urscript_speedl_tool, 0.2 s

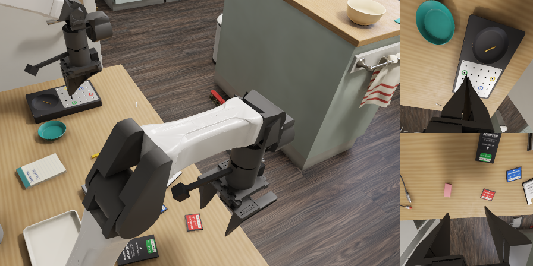R 86 618 405, -3 100 -6, -61 3 79, 75. L -318 670 840, 1 100 2, -55 -1 83, 2. Camera 736, 6 69 72, 100 -9 0

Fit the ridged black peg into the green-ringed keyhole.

speedl(in_tool([0.000, 0.000, 0.000, 0.00, 0.00, 0.00]), a=5) # right
rq_move(0) # right
speedl(in_tool([0.007, -0.006, 0.024, 0.00, 0.01, 0.21]), a=5) # left
rq_move(255) # left
